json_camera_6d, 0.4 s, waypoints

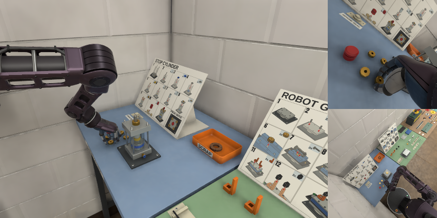R -219 132 794, 1 90 44, 93 -16 32, 18, tips 13 22 104, 20 51 105, 5 55 105, -8 33 55, -18 33 50. Base. Camera 1328, -1 -90 -44
{"arm": {"position": [-0.219, 0.132, 0.794], "rotation": [-0.361, -0.409, 0.838, 0.932, -0.164, 0.322], "gripper": 0.018, "thumb": [0.013, 0.022, 0.104], "index": [0.020, 0.051, 0.105], "middle": [0.005, 0.055, 0.105], "ring": [-0.008, 0.033, 0.055], "little": [-0.018, 0.033, 0.050]}, "base": [0.000, 0.000, 0.000]}

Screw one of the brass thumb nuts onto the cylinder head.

{"arm": {"position": [-0.219, 0.110, 0.784], "rotation": [-0.361, -0.408, 0.838, 0.932, -0.164, 0.322], "gripper": 0.001, "thumb": [0.013, 0.030, 0.103], "index": [0.019, 0.049, 0.104], "middle": [0.005, 0.050, 0.104], "ring": [-0.008, 0.034, 0.053], "little": [-0.017, 0.033, 0.048]}, "base": [0.000, 0.000, 0.000]}
